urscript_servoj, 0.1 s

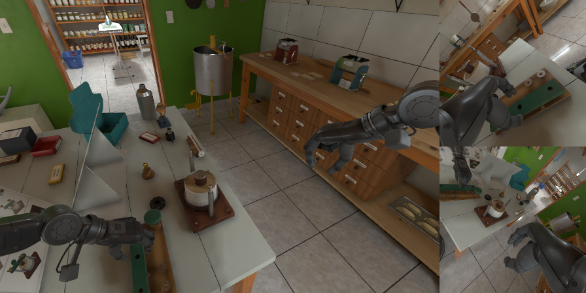R joints 67 75 -49 113 96 -72 -9, 419 -299 314, 1 0 -100, 71 70 1, 29, tips 15 25 125, 24 69 126, 6 69 125, -10 40 66, -21 39 59. L joints 87 62 -119 112 99 -27 -36, 368 202 72, 0 0 -100, -31 95 0, 48, tips 15 -16 124, 24 -78 125, 7 -79 125, -10 -40 66, -21 -39 60. Torso joints 358. Base. Camera 80 -9 663, 78 -8 -62, -10 -99 0
servoj([1.1647, 1.3007, -0.8556, 1.9649, 1.6837, -1.2581, -0.1524]) # right
rq_move(178) # right
set_thumb([0.015, 0.025, 0.125]) # right
set_index([0.024, 0.069, 0.126]) # right
set_middle([0.006, 0.069, 0.125]) # right
set_ring([-0.010, 0.040, 0.066]) # right
set_little([-0.021, 0.039, 0.059]) # right
servoj([1.5174, 1.0891, -2.0840, 1.9503, 1.7285, -0.4773, -0.6362]) # left
rq_move(128) # left
set_thumb([0.015, -0.016, 0.124]) # left
set_index([0.024, -0.078, 0.125]) # left
set_middle([0.007, -0.079, 0.125]) # left
set_ring([-0.010, -0.040, 0.066]) # left
set_little([-0.021, -0.039, 0.060]) # left
set_torso([0.358])
set_base([0.000, 0.000, 0.0000])

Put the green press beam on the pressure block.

servoj([1.5031, 1.0819, -2.0848, 1.9388, 1.7266, -0.4666, -0.6408]) # left
set_middle([0.006, -0.078, 0.125]) # left
set_base([0.000, 0.000, -0.0001])
